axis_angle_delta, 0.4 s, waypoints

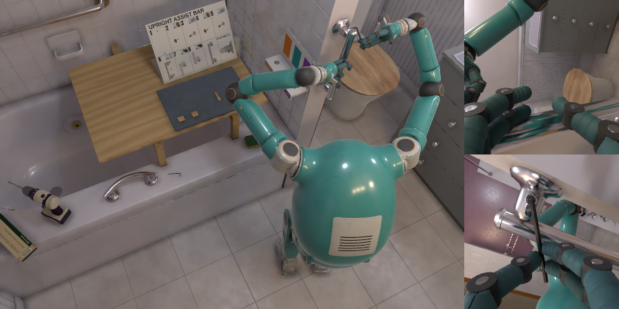R 444 -72 1290, -34 93 -10, 44 7 -89, 0, tips 0 -8 145, 12 7 147, -12 9 146. L 396 -16 1185, 46 -80 -39, -19 34 -92, 22, tips 0 20 145, 12 -19 147, -12 -19 147. Base. Camera -680 500 2329, 52 -4 -85, -5 -100 2

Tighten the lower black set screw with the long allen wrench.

right position: -0.3 -0.1 0.5; rotation: -0.36 0.93 0.05 5.0; thumb: 0.0 2.7 -1.6; index: 0.0 -2.5 -1.5; middle: 0.0 -2.5 -1.4
left position: 0.1 0.0 0.0; rotation: -0.17 0.88 0.44 0.2; gripper: 2.2; thumb: 0.0 0.0 0.0; index: 0.0 0.0 0.0; middle: 0.0 -0.1 0.0
